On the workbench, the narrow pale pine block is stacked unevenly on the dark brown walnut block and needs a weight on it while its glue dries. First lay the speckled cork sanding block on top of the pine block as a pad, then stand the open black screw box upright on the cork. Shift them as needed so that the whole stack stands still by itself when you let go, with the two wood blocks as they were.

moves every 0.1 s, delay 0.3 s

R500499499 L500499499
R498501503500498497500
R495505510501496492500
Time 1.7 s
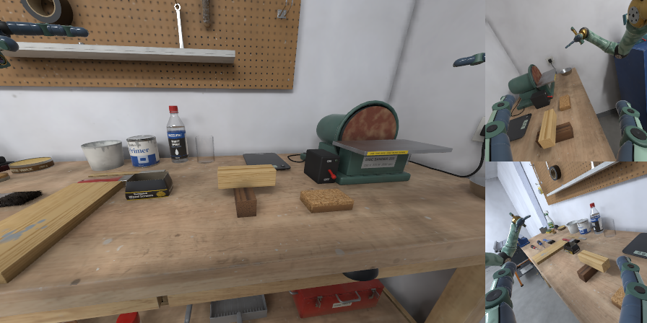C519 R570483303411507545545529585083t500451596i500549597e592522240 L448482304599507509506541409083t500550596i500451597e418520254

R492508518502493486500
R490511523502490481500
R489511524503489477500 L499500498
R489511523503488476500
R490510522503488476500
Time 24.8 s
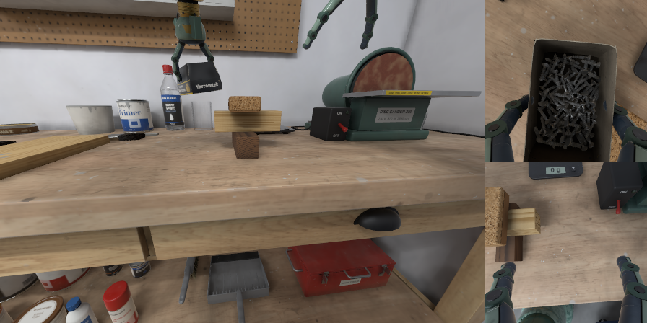C519 R539476328497585552599497510083t500450596i500549597e591467280 L477484351492592539585486551061t500539598i500466598e440467290

L528505495500512500500e517502502
L514506496
L503501497500501499500
L498498498
hold
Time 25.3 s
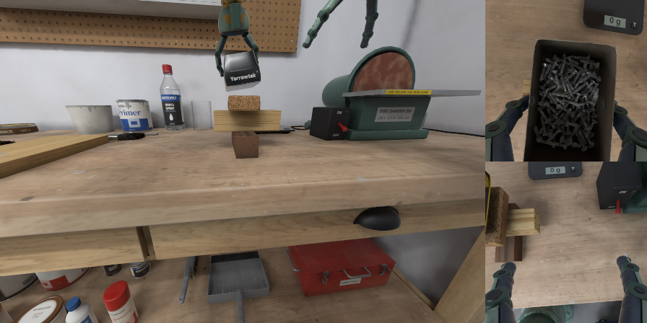C519 R539476328497585552599497510083t500450596i500549597e591467280 L499483348508592538598487512061t500539598i500467598e452467292

hold
hold
hold
hold
L498497499
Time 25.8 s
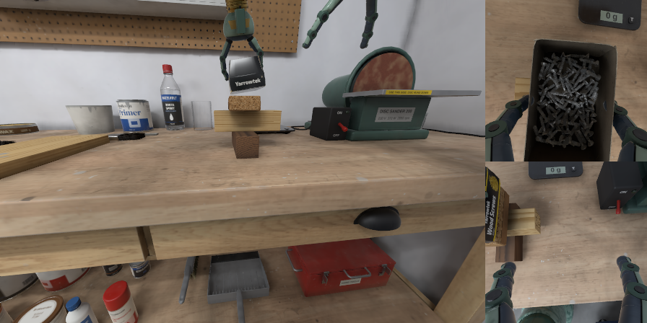C519 R539476328497585552599497510083t500450596i500549597e591467280 L500484348509592538598486511061t500539598i500467598e453467292

hold
hold
hold
hold
hold
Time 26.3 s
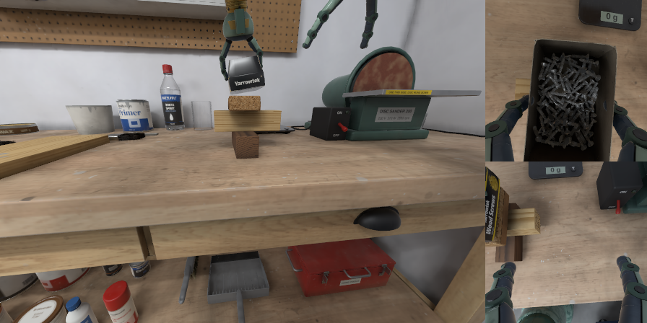C519 R539476328497585552599497510083t500450596i500549597e591467280 L500484348509592538598486511061t500539598i500467598e453467292

hold
hold
hold
hold
hold
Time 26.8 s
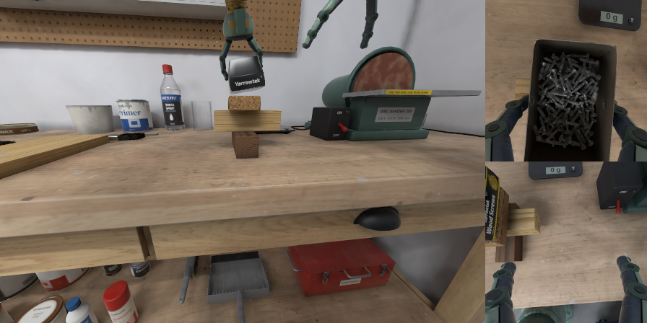C519 R539476328497585552599497510083t500450596i500549597e591467280 L500484349509592538598486511061t500539598i500467598e453467292

L498502497
L497507497
L498507498
L499504498
L499504499500501500500
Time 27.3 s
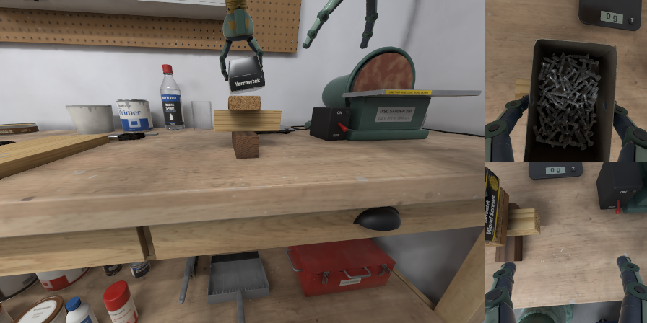C519 R539476328497585552599497510083t500450596i500549597e591467280 L500484348509592538598486511061t500539598i500467598e453467292

L499503499t500484501i500533494
L500502499500500499500
L500502499
hold
hold
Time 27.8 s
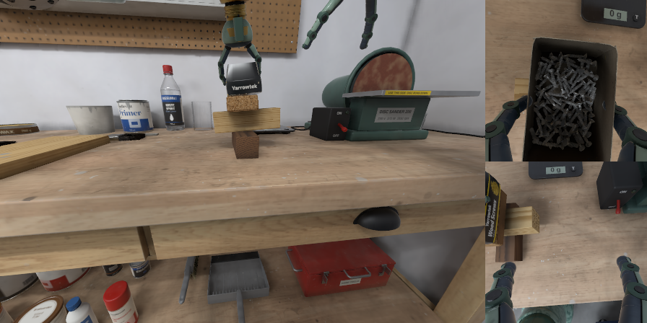C519 R539476328497585552599497510083t500450596i500549597e591467281 L499486348508592538599487510062t500538598i500466597e452469292

L500504499t500489501i500524498
L500503499t500497501i500507501
L500502499t500501500i500499500
L500499499t500504500i500497501
L499489498t500505500i500495501
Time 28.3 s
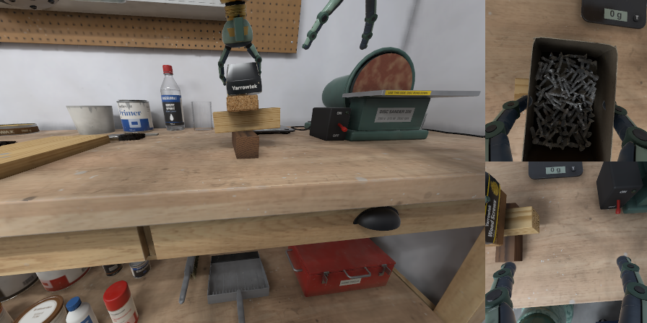C519 R539476329497585552599497510083t500450596i500549597e591467281 L500486348507592538599488511062t500538598i500466597e452469292

L497478495501500499500t500510499i500487500
L495466487503500499500t500509498i500489499
L492459479505500498500t500506498i500494499
L489462470507500497500t500501499
L487469463509500497500t500499500
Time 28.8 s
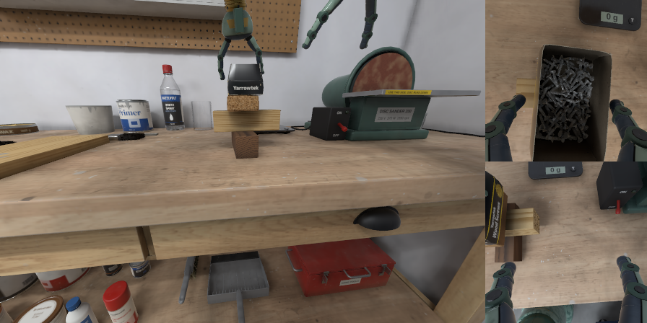C519 R539476328497585552599497510083t500450596i500549597e591467281 L499482348508592539599487511078t500546597i500457598e452466292

L487479465507500498500e471490490
L490487472504500498500e478491491
L495494485502500499500t500499500
L498498495
hold
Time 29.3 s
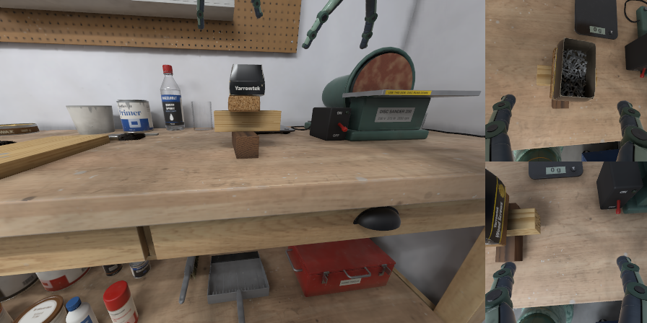C519 R539476328497585552599497510083t500450596i500549597e591467281 L495465335512586549598482509083t500551596i500451597e440459288

hold
hold
hold
hold
hold
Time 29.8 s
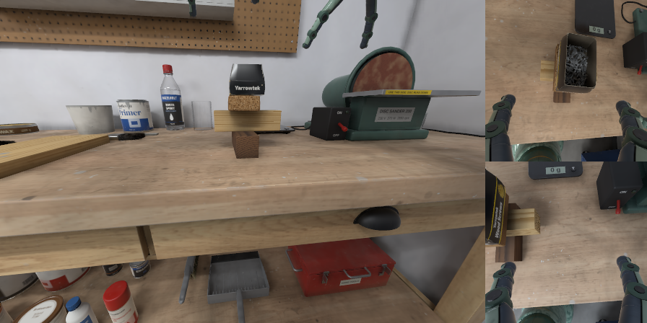C519 R539476328497585552599497510083t500450596i500549597e591467281 L493463329513585551598480508083t500549596i500451597e437458287

hold
hold
hold
hold
hold
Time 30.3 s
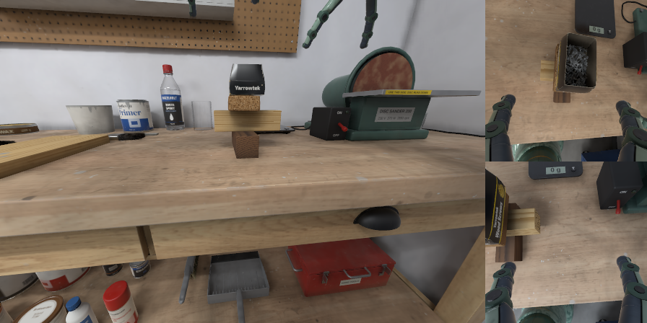C519 R539476328497585552599497510083t500450596i500549597e591467281 L493463330513585551598480508083t500549596i500451597e437458287

done
